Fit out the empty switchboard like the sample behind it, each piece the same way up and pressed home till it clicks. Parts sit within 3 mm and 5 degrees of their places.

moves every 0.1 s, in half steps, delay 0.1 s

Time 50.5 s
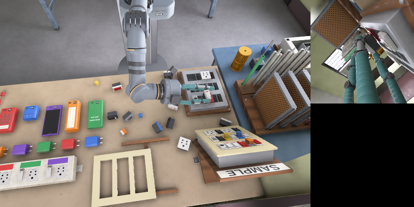C560 R553669363596523512477597498052e483613399

R500502500
hold
hold
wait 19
R500504500
R502506500
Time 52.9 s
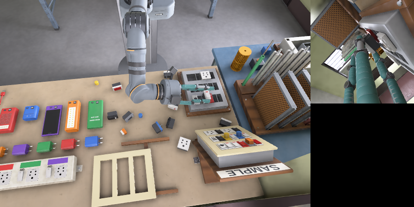C560 R553669363596523512477597498052e482614399

R500510500
R500510500
R498512500
R500510500
R502510500
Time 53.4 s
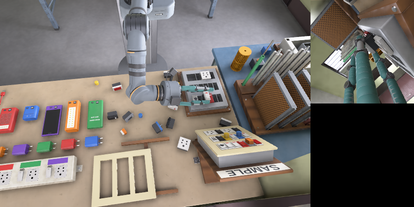C560 R553672363596523512477597498052e482616399

R502508499
R502510500
R500510500
R500508500
hold
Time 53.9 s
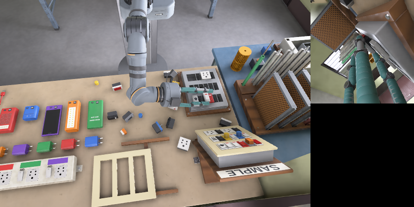C560 R553674363596523512477597498052e483618398

hold
hold
hold
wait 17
R500500500500500500510
R500502500500500500507
